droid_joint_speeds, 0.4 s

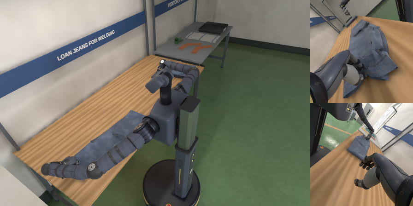R joints 54 89 -53 90 141 -90 -89, 389 -421 163, 0 26 -97, 0 97 26, 46, tips 15 16 124, 21 77 125, 4 77 126, -12 78 122, -27 79 109. L joints 51 67 -53 51 124 -99 -110, 457 501 22, 0 -21 -98, 0 98 -21, 5, tips 14 -26 123, 21 -45 124, 3 -46 125, -13 -47 122, -28 -49 110. Torso joints 623. Base. Camera -436 824 1184, 44 -64 -63, -84 -54 -4

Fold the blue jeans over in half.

[0.00, 0.01, 0.00, 0.00, 0.01, 0.00, -0.01, 0.52, 0.000, 0.000, 0.000, 0.000, 0.000, 0.000, 0.000, 0.000, 0.000, 0.000, 0.000, 0.000, 0.000, 0.000, 0.000, 0.02, 0.09, 0.05, 0.19, 0.03, 0.00, 0.15, 1.00, 0.000, 0.000, 0.000, 0.000, 0.000, 0.000, 0.000, 0.000, 0.000, 0.000, 0.000, 0.000, 0.000, 0.000, 0.000, 0.001, 0.000, 0.000, 0.000]
